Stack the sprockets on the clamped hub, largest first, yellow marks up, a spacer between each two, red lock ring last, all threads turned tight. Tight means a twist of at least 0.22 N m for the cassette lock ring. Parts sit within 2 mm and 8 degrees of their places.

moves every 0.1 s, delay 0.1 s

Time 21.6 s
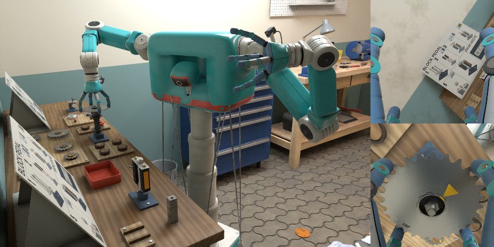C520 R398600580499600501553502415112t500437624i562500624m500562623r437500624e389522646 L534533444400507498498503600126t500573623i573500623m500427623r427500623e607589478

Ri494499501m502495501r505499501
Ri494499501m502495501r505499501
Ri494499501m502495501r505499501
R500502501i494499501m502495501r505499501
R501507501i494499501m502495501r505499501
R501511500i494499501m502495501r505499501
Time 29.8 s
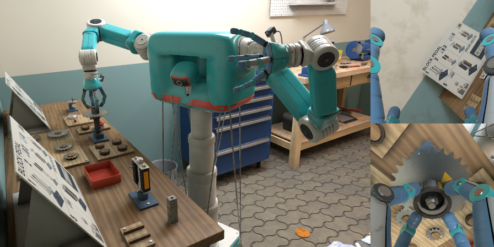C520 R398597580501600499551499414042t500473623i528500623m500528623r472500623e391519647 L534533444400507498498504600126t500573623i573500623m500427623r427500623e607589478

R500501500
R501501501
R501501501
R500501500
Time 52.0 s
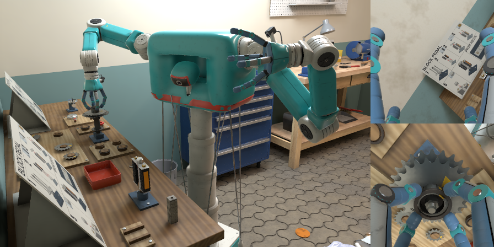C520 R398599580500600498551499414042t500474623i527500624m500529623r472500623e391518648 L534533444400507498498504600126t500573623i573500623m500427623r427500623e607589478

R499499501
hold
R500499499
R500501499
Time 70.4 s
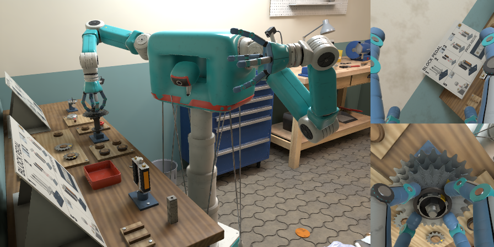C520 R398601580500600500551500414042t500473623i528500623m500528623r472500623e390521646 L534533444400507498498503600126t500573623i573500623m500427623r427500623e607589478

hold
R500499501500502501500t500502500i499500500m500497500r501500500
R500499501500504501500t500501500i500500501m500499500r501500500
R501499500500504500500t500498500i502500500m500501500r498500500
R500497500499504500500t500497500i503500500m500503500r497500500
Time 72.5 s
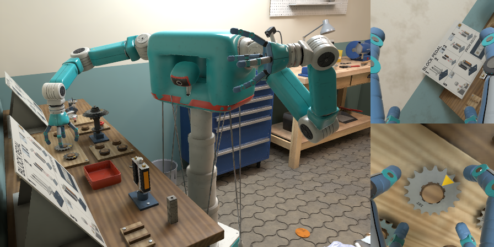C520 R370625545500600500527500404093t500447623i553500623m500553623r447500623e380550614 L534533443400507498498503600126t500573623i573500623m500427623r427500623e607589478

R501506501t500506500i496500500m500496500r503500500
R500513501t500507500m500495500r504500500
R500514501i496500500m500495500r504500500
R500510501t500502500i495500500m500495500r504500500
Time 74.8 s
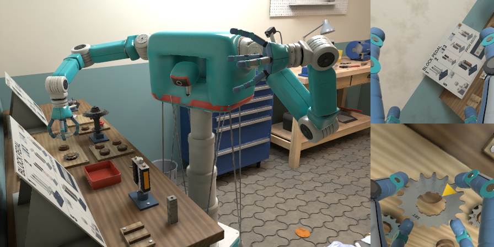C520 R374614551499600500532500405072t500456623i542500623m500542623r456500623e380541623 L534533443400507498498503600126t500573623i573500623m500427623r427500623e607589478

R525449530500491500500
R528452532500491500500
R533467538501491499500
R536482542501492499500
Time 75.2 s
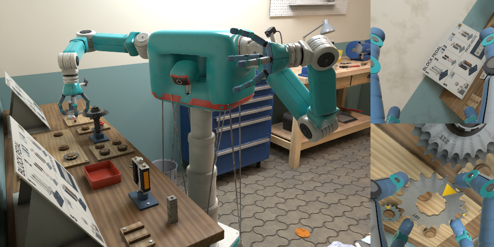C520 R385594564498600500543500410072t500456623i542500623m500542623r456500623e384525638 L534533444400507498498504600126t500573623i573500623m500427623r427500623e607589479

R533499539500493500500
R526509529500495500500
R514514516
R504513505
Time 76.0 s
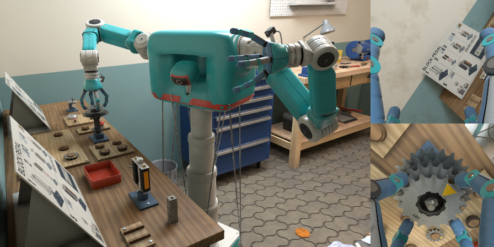C520 R398598580499600500551501414072t500456623i542500623m500542623r456500623e390519647 L534533444400507498498504600126t500573623i573500623m500427623r427500623e607589479

R500500499
R500501499501500501500
R501501500
R501501500
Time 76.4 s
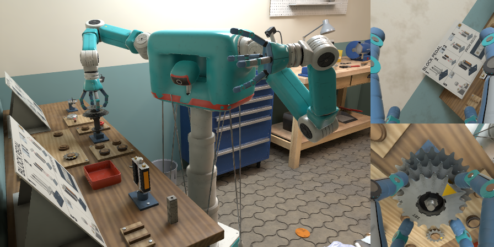C520 R398598579498600501551502414072t500456623i542500623m500542623r456500623e389520646 L534533444400507498498504600126t500573623i573500623m500427623r427500623e607589479

R500501501
R499500500
R500499500
R501499500
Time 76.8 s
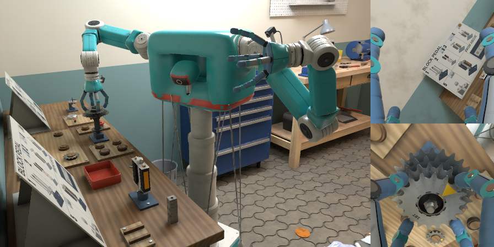C520 R398599579498600501551502414072t500456623i542500623m500542623r456500623e389521646 L534533444400507498498504600126t500573623i573500623m500427623r427500623e607589479

hold
R501499501
hold
R500499501
hold
R499499500
R500500500
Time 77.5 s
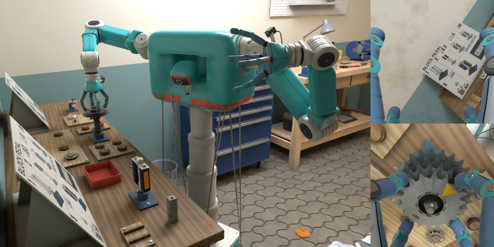C520 R398599580498600501551502414072t500456623i542500623m500542623r456500623e389521646 L534533444400507498498504600126t500573623i573500623m500427623r427500623e607589479

R501501500
R501501500
hold
hold
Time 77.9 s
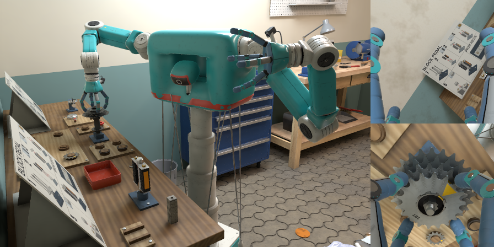C520 R398600579498600501551502414072t500456623i542500623m500542623r456500623e389521646 L534533444400507498498504600126t500573623i573500623m500427623r427500623e607589479

hold
R501501501m500498500r504499499
R501502501
hold
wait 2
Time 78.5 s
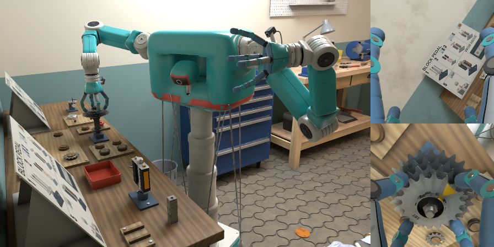C520 R398601579498600501551502414073t500456623i542500623m500542623r456500623e389522646 L534533444400507498498504600126t500573623i573500623m500427623r427500623e607589479

R500499500t500501500i499500500m500499500r502500500
Rt500501500i501500500m500500501r501500500
Rt500498500i502500500m500502500r498500500
Rt500497500i503500500m500503500r497500500
Rt500496500i504500500m500504500r496500500
Ri505500500m500506500r496500500
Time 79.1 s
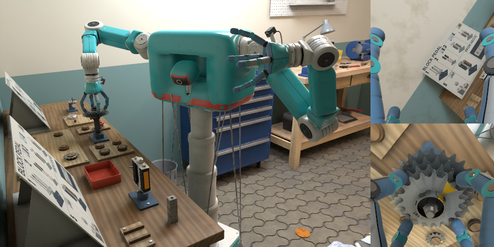C520 R398601579498600501551502414078t500453623i545500623m500545623r454500623e389522645 L534533444400507498498504600126t500573623i573500623m500427623r427500623e607589479

Rt500498500
hold
hold
hold
R501487501t500505500i495500500m500492500r505500500
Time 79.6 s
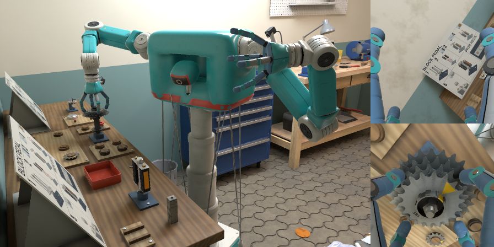C520 R398601579498600501551502414084t500451623i548500623m500549623r451500623e389522645 L534533444400507498498504600126t500573623i573500623m500427623r427500623e607589479

R502476497m500490500
R508474481t500505500i495500500m500495500r505500500
R514481463t500505500i495500500m500495500r505500500
R518495450499500499500t500505500i495500500r505500500e475533448
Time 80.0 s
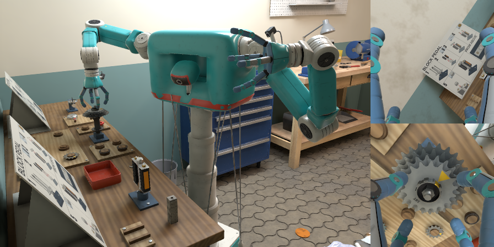C520 R401593574498600501551502414072t500456623i544500623m500542623r456500623e386524640 L534533444400507498498504600126t500573623i573500623m500427623r427500623e607589479

R520509445t500501500i498500500r502500500
R521522448t500505499i492500499m500491498r508500499
R520532453t500502500i497500500m500497500r503500500
R519539457500501499500t500507499i491500499m500492499r509500499
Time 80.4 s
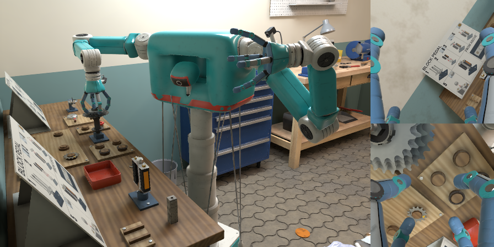C520 R409599552499600501552501414061t500461623i538500622m500536623r462500623e378541614 L534533443400507498498503600126t500573623i573500623m500427623r427500623e607589478

R518540458t500499501i502500501m500504501r498500501
R516539463499500500500
R514537471
R508532483t500499500
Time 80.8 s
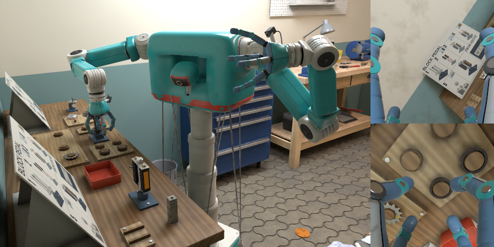C520 R416616535500600501551501414062t500462624i538500623m500537623r462500623e382556596 L534533443400507498498503600126t500573623i573500623m500427623r427500623e607589478

R504525493
R501513499
R500503500
R500499500
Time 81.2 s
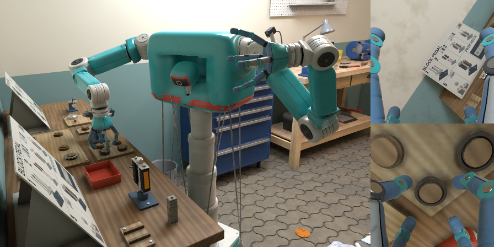C520 R417625531500600500551500414064t500461624i539500623m500539623r461500623e383560594 L534533443400507498498503600126t500573623i573500623m500427623r427500623e607589478

hold
R500500501t500505500i495500500m500495500r505500500
R500506502t500506500
R499512502t500506500i495500500m500495500r505500500
R499513502t500506500i494500500m500494500r506500500
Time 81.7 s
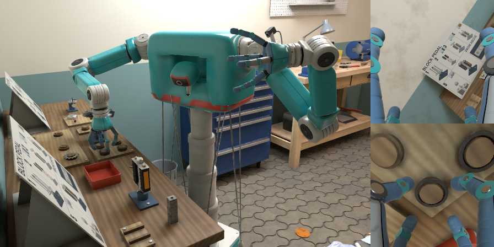C520 R417627532500600500551500414056t500466624i535500623m500535623r465500623e384562594 L534533443400507498498503600126t500573623i573500623m500427623r427500623e607589478

R500510502t500506500i494500500m500494500r506500500
R501505501t500506500i494500500m500494500r506500500
Rt500506500i494500500m500494500r506500500
R500499500i494500500m500494500r506500500
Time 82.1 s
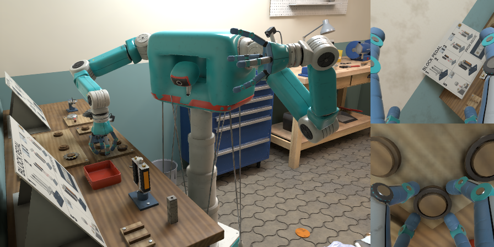C520 R417631532500600500551500414043t500473624i529500623m500529624r471500624e384563594 L534533443400507498498503600126t500573623i573500623m500427623r427500623e607589478

Rt500501499i497500499m500499499r501500499
Rt500504498i496500498m500495498r504500498
hold
Ri497500499r505500499
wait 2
R500486502
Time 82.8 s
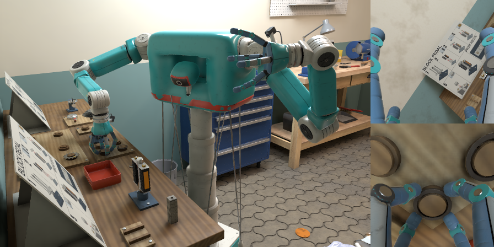C520 R417631532500600500551500414042t500474623i527500623m500529623r472500623e384563594 L534533443400507498498503600126t500573623i573500623m500427623r427500623e607589478

R499473505
R494461515
R489455528
R485452537e488460540
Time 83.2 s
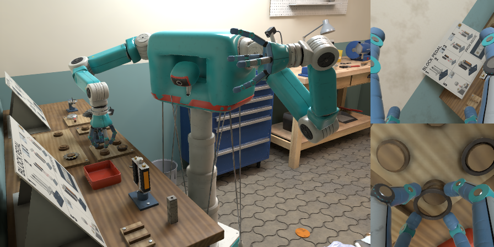C520 R415619536499600500551500414042t500474623i527500623m500529623r472500624e380554601 L534533443400507498498503600126t500573623i573500623m500427623r427500623e607589478

R484452541
R483451543500500500500
R483454545500500500500
R481466550
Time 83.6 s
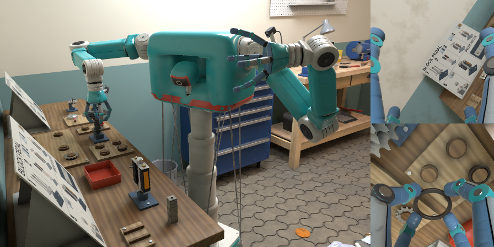C520 R408599554499600499551500414042t500474623i527500623m500529623r472500624e379535623 L534533443400507498498503600126t500573623i573500623m500427623r427500623e607589478

R479479555500500500500
R480494552
R483506544
R490513527
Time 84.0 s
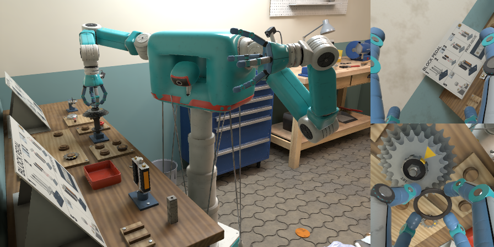C520 R400593576499600499551500414042t500474623i527500623m500529623r472500624e390518647 L534533444400507498498504600126t500573623i573500623m500427623r427500623e607589478

R496514510
R499509502
hold
hold
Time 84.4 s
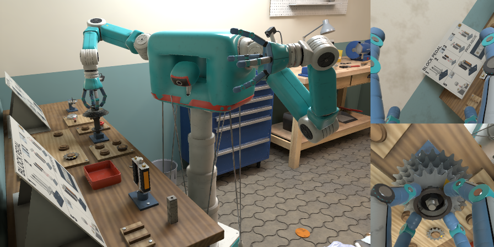C520 R398597580499600499551500414042t500474623i527500623m500529623r472500624e391518648 L534533443400507498498503600126t500573623i573500623m500427623r427500623e607589478

hold
R500500500500500501500
R500502499
R501502500
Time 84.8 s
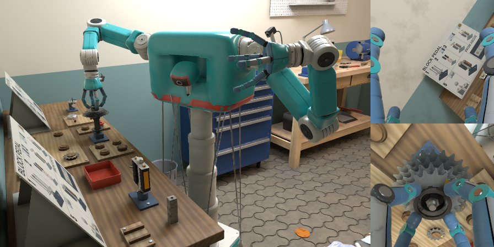C520 R398598580498600499551500414042t500474623i527500623m500529623r472500624e391519648 L534533444400507498498504600126t500573623i573500623m500427623r427500623e607589478

R500502501499500500500
hold
R500500500
hold
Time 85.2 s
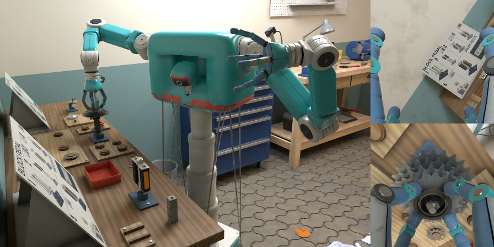C520 R398599580498600498551499414042t500474623i527500623m500529623r472500624e391519648 L534533444400507498498504600126t500573623i573500623m500427623r427500623e607589478

R501499499
R501499501
hold
hold
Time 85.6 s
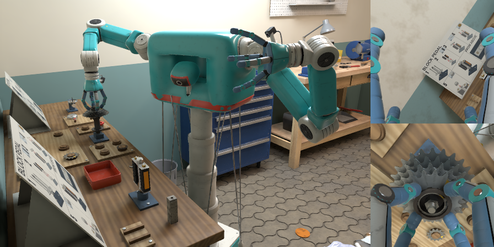C520 R398599580498600498551499414042t500474623i527500623m500529623r472500624e391519648 L534533444400507498498503600126t500573623i573500623m500427623r427500623e607589478

R499499501
R499499500
hold
R501500500
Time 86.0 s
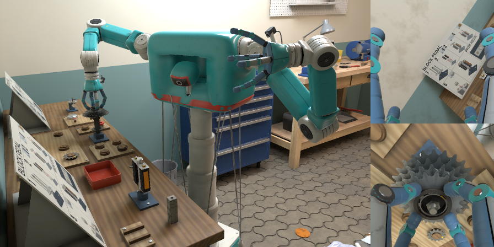C520 R398599580498600498551499414042t500474623i527500623m500529623r472500624e391519648 L534533444400507498498504600126t500573623i573500623m500427623r427500623e607589478

R501501500
hold
hold
hold
R500499501500498500500t500502500i498501500m499496499r503501499
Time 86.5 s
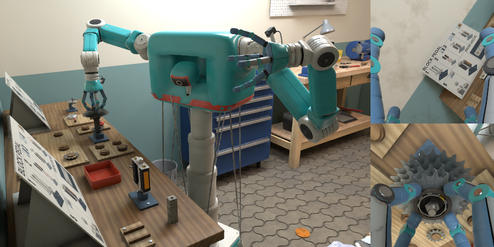C520 R398600580498600498551499414042t500474623i527500623m500529623r472500624e391519647 L534533444400507498498503600126t500573623i573500623m500427623r427500623e607589478

R500499501500497500500t500501500i499500500m500499500r501500500
R500498501500496500500t500499500i501500500m500501500r499500500
R500496500500496500500t500498500i502500500m500503500r498500500
R500487499t500496500i504500500m500504500r496500500
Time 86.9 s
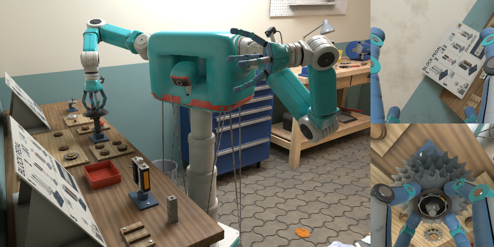C520 R398599580498600498555499417045t500472624i528500623m500530624r470500624e391519648 L534533444400507498498504600126t500573623i573500623m500427623r427500623e607589478

R496478497t500495500i505500500m500504500r495500500
R480479486500495500500t500488500i512500500m500511500r488500500
R462485474501490500500t500481499i519500499m500518499r482500499
R453497467501488500500m500515499
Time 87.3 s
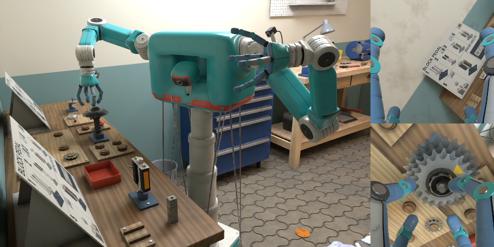C520 R390591574499600498562500421068t500460624i539500624m500541624r460500624e389520645 L534533444400507498498504600126t500573623i573500623m500427623r427500623e607589478

R451508465501487500500
R453518467501487500500i505500500e482528465
R455525469500487500500
R455528469500487501500
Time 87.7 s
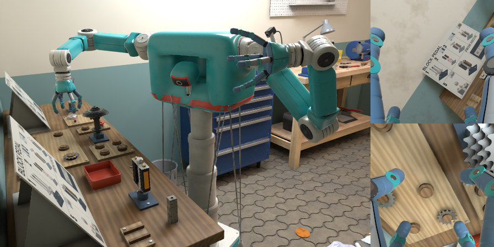C520 R369598559500600499576499434085t500451623i550500623m500549623r451500623e381532630 L534533444400507498498503600126t500573623i573500623m500427623r427500623e607589478

R455530470501487501500
R455530470501487501500
R456530471500487501500
R461530474500488501500
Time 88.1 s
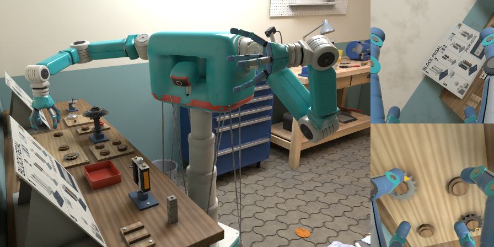C520 R350611546501600500587499450086t500451623i550500623m500550623r450500623e379545611 L534533443400507498498503600126t500573623i573500623m500427623r427500623e607589478

R468531478500490501500
R480529486500494501500
R490525495
R497514500
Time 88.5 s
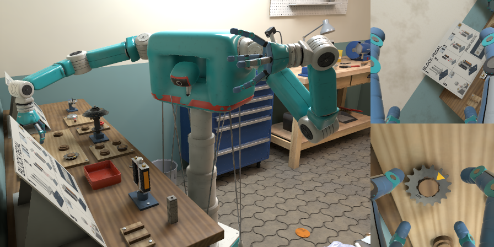C520 R340624539501600500591499459086t500451623i550500623m500550623r450500623e381553597 L534533443400507498498503600126t500573623i573500623m500427623r427500623e607589478

hold
R500499501
hold
R500500501t500505500i496500500m500495500r505500500
R499506501t500506500i495500500m500494500r506500500
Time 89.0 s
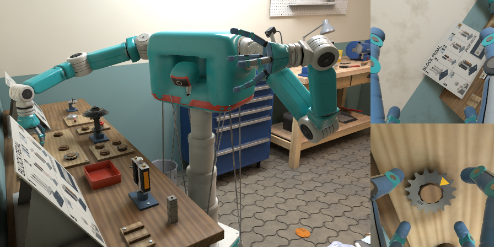C520 R340625539500600500591500459086t500451623i550500623m500550623r450500623e381554596 L534533443400507498498503600126t500573623i573500623m500427623r427500623e607589478

R499513500i495500500
R499514500t500505500i495500500m500495500r505500500
R500510500t500505500i495500500m500495500r505500500
R500505501t500505500i495500500m500495500r505500500
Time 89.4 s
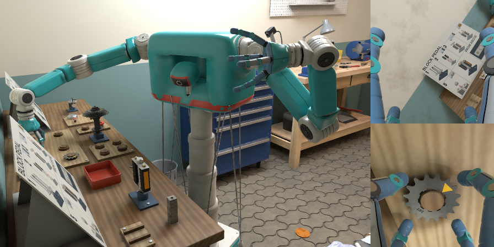C520 R339630539500600500591500458072t500458623i544500623m500543623r457500623e382557594 L534533443400507498498503600126t500573623i573500623m500427623r427500623e607589478

Rt500505500i495500500m500495500r505500500
Rt500504500i495500500m500495500r505500500
Rt500499500i495500500m500500501r505500500
Rt500501500i499500500m500499500r501500500
Rt500502500i497500500m500496500r503500500
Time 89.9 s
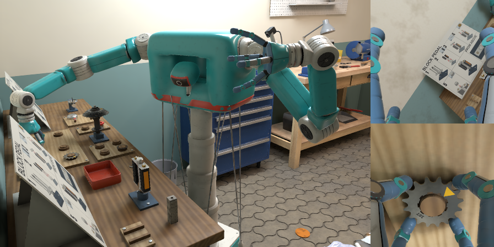C520 R340631539500600500591500458065t500462623i539500623m500540623r461500623e382558594 L534533443400507498498503600126t500573623i573500623m500427623r427500623e607589478

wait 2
Rm500497499
hold
Ri497500499
hold
R501497501
R502486501
R505474503500501500500e494483513
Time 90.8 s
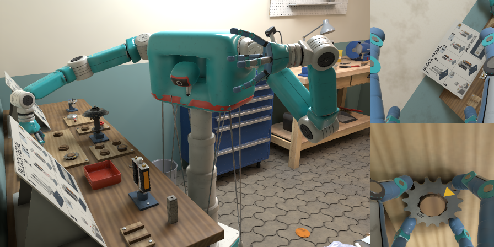C520 R340631539500600500591500458065t500462623i539500623m500540623r461500623e382557595 L534533443400507498498503600126t500573623i573500623m500427623r427500623e607589478

R516466512500505500500
R529464520500510500500
R539463527500513500500
R544462530500514500500
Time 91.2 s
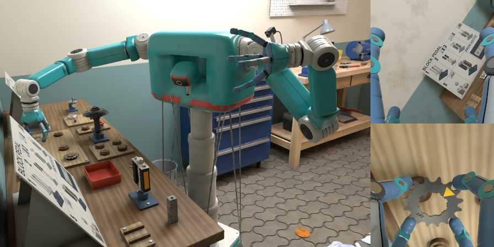C520 R348617545499600500586501450065t500462623i539500623m500540623r461500623e379546612 L534533443400507498498504600126t500573623i573500623m500427623r427500623e607589478

R546462531500515500500
R547461532500515499500
R547462533500515499500
R547464533500515499500
